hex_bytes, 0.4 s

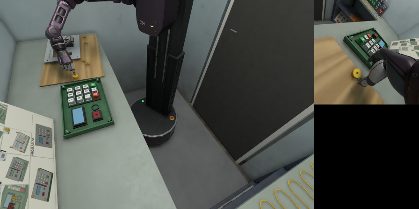R -452 581 717, 0 100 0, 56 0 -83, 32, tips 13 8 105, 12 71 106, 5 37 62, -8 34 55, -18 33 50. Base. Camera 1501, 5 77 64, 100 -7 0

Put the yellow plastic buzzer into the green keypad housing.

8047F7993800800800B528088517F98077AF7FA8008008008008047F2800800800800800800
